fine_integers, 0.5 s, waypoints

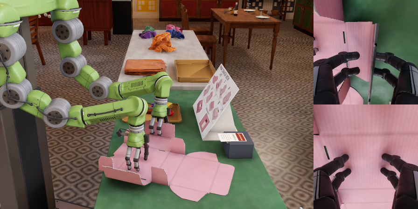R 516 -23 17, 2 0 -100, 0 100 0, 70, tips 19 -44 146, 18 43 146, -18 43 146, -18 -43 146. L 531 194 42, 0 -21 -98, 0 98 -21, 24, tips 19 20 131, 18 -20 131, -18 -20 131, -18 20 130. Base. Camera 999 -1158 797, -31 87 -39, 94 34 1
51613,-2336,1711,61,31235,74,7042,1869,-4385,14626,1842,4257,14582,-1842,4277,14647,-1842,-4344,14607,53113,19376,4210,-63,31236,-3242,2399,1857,2031,13072,1842,-1967,13086,-1842,-1979,13080,-1842,2019,13027,0,0,0

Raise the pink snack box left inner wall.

50651,-2759,137,-55,31451,-17,7318,1869,-4366,14626,1842,4554,14718,-1842,4547,14648,-1842,-4449,14695,52965,12840,9976,40,31202,-3431,2221,1757,1825,12957,1842,-1969,13108,-1842,-1984,13102,-1842,1895,12977,-13,-2,0
